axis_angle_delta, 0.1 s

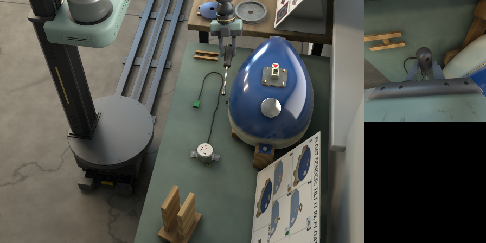R 548 -3 76, 15 -39 -91, 99 3 15, 33. Camera 680 -1315 1399, -14 59 -80, 98 19 -4

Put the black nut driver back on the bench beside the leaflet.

position: -0.1 -0.2 0.1; rotation: -0.99 0.10 0.09 0.2; gripper: 0.0
